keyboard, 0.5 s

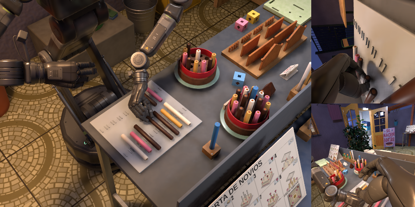R -215 776 748, 47 61 64, 88 -28 -37, 24, tips 15 27 124, 23 66 126, 7 66 125, -10 40 66, -21 39 60. L -32 1107 794, 57 64 -52, 70 -4 71, 3, tips 15 -33 124, 16 -58 125, 6 -44 70, -10 -40 62, -21 -40 56. Base. Camera 1932, 0 79 62, 100 0 0

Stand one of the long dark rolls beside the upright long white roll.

L> d15 r59 w22 k3 q8 j8 x3 thumb 0 -1 0 index 1 1 0 middle 0 0 -4 ring 0 -1 -3 little -1 0 -3
